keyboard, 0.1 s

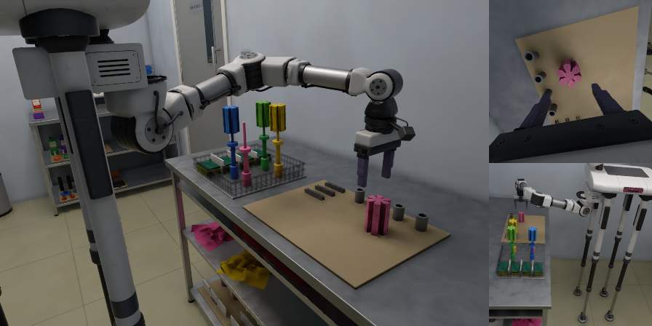R 305 322 760, 0 100 2, -85 1 -52, 78. Base. Camera 471, -2 33 94, 100 5 0

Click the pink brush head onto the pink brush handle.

> d1 f6 s3
